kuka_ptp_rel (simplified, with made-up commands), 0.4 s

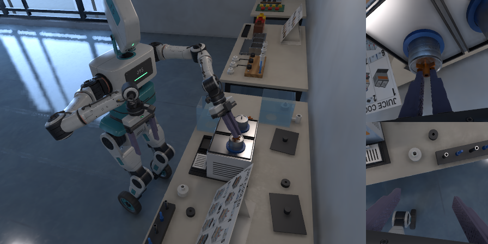R joints 103 64 -80 114 97 -103 56, 424 -300 1036, 15 -2 -99, -10 -100 0, 100. L joints 100 6 -101 61 75 -59 50, 708 -6 993, 61 -12 -78, 20 98 0, 13. Torso joints 337. Base. Camera 1040 -854 1809, -46 62 -63, 83 56 -6

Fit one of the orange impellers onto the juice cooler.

R: PTP_REL {A1 -0.02, A2 -0.03, A3 -0.02, A4 -0.05, A5 -0.02, A6 0.01, A7 -0.03}
L: PTP_REL {A1 -0.04, A2 0.00, A3 -0.04, A4 0.03, A5 -0.12, A6 0.09, A7 0.10}
L: GRIP(25.7)
